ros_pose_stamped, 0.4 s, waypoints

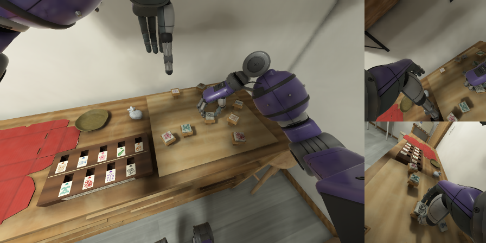R 481 -227 868, 0 0 -100, 33 94 0, 33, tips 15 21 124, 24 69 125, 7 69 125, -10 42 56. L 480 -64 1109, 0 0 -100, -100 0 0, 96, tips 15 12 123, 21 -106 124, 4 -106 125, -13 -107 122. Base. Head -16 50. Camera 181 -22 1230, 62 -18 -77, -28 -96 0
right_pose: {position: {x: 0.4812, y: -0.2269, z: 0.8684}, orientation: {x: 0.167, y: 0.986, z: 0.001, w: 0.001}}
right_gripper: {position: 0.0325}
right_thumb: {thumb_x: 0.0151, thumb_y: 0.0215, thumb_z: 0.1244}
right_index: {index_x: 0.0242, index_y: 0.0694, index_z: 0.1255}
right_middle: {middle_x: 0.0065, middle_y: 0.0685, middle_z: 0.1247}
right_ring: {ring_x: -0.0101, ring_y: 0.0418, ring_z: 0.0561}
left_pose: {position: {x: 0.4800, y: -0.0636, z: 1.1089}, orientation: {x: 0.707, y: -0.707, z: 0.002, w: 0.001}}
left_gripper: {position: 0.0960}
left_thumb: {thumb_x: 0.0151, thumb_y: 0.0120, thumb_z: 0.1231}
left_index: {index_x: 0.0211, index_y: -0.1057, index_z: 0.1242}
left_middle: {middle_x: 0.0040, middle_y: -0.1063, middle_z: 0.1253}
left_ring: {ring_x: -0.0125, ring_y: -0.1069, ring_z: 0.1216}
base: {forward: 0.0000, left: 0.0000, turn_left: 0.000}
head: {pan: -0.286, tilt: 0.874}

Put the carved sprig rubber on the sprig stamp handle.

right_pose: {position: {x: 0.4810, y: -0.2273, z: 0.8668}, orientation: {x: 0.167, y: 0.986, z: 0.000, w: 0.000}}
right_gripper: {position: 0.0433}
right_thumb: {thumb_x: 0.0151, thumb_y: 0.0174, thumb_z: 0.1244}
right_index: {index_x: 0.0243, index_y: 0.0744, index_z: 0.1255}
right_middle: {middle_x: 0.0065, middle_y: 0.0781, middle_z: 0.1251}
right_ring: {ring_x: -0.0101, ring_y: 0.0406, ring_z: 0.0622}
left_pose: {position: {x: 0.4802, y: -0.0637, z: 1.1088}, orientation: {x: 0.707, y: -0.707, z: 0.002, w: 0.001}}
